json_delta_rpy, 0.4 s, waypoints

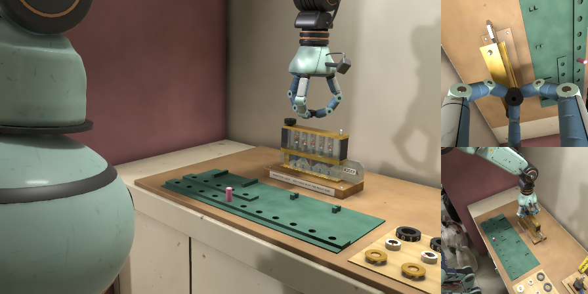R 535 -24 152, -2 0 -100, -71 71 1, 21, tips 0 -19 132, 16 9 131, -15 8 131. Base. Camera -265 -565 341, 68 68 -26, 71 -70 1

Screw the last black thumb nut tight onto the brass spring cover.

{"arm": {"position": {"x": 22.3, "y": -62.8, "z": -5.3}, "rotation": {"roll": -0.2, "pitch": -0.2, "yaw": 21.1}, "grip": 0.04, "thumb": {"thumb_x": 0.0, "thumb_y": 7.0, "thumb_z": -4.0}, "index": {"index_x": -8.6, "index_y": -5.9, "index_z": -5.9}, "middle": {"middle_x": 6.7, "middle_y": -4.7, "middle_z": -4.4}}, "base": {"forward": -0.1, "left": 0.0, "turn_left": 0.0}}
